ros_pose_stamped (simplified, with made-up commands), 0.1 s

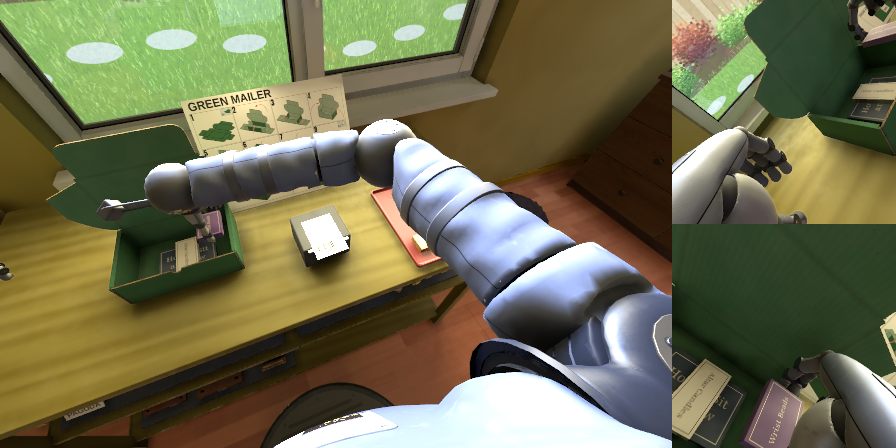R 571 113 120, 1 0 -100, 100 2 1, 66, tips 15 3 124, 24 85 126, 6 85 125, -10 43 56, -22 41 51. L 512 470 154, 18 -10 -98, -85 48 -21, 40, tips 15 -19 125, 21 -74 126, 4 -74 126, -13 -75 121, -28 -76 110. Base. Head -20 52. Camera 121 -26 587, 58 -21 -78, -34 -94 0
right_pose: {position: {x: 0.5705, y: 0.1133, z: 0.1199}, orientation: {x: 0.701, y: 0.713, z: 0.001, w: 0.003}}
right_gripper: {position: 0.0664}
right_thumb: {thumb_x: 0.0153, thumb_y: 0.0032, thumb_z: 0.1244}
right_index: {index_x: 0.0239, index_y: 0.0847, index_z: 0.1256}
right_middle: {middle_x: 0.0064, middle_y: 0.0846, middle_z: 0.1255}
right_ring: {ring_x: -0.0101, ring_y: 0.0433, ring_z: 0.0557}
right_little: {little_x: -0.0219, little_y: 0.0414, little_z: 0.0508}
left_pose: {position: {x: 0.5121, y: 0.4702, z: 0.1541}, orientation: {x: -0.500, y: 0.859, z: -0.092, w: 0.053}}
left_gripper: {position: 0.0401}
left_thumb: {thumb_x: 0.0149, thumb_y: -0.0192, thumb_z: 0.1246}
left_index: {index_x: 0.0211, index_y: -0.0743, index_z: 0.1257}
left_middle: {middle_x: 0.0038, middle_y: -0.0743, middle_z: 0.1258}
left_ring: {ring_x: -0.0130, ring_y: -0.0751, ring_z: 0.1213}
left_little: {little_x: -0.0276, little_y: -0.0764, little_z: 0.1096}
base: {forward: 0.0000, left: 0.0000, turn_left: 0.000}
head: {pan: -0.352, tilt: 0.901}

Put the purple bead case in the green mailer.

right_pose: {position: {x: 0.5745, y: 0.1590, z: 0.1179}, orientation: {x: 0.700, y: 0.714, z: 0.003, w: 0.004}}
right_gripper: {position: 0.0515}
right_thumb: {thumb_x: 0.0154, thumb_y: 0.0113, thumb_z: 0.1247}
right_index: {index_x: 0.0237, index_y: 0.0816, index_z: 0.1256}
right_middle: {middle_x: 0.0063, middle_y: 0.0803, middle_z: 0.1251}
right_ring: {ring_x: -0.0102, ring_y: 0.0436, ring_z: 0.0555}
right_little: {little_x: -0.0212, little_y: 0.0407, little_z: 0.0515}
left_pose: {position: {x: 0.5120, y: 0.4704, z: 0.1540}, orientation: {x: -0.500, y: 0.859, z: -0.092, w: 0.053}}
left_gripper: {position: 0.0404}
left_thumb: {thumb_x: 0.0150, thumb_y: -0.0192, thumb_z: 0.1246}
left_index: {index_x: 0.0211, index_y: -0.0743, index_z: 0.1256}
left_middle: {middle_x: 0.0038, middle_y: -0.0747, middle_z: 0.1259}
left_ring: {ring_x: -0.0129, ring_y: -0.0752, ring_z: 0.1213}
left_little: {little_x: -0.0277, little_y: -0.0765, little_z: 0.1096}
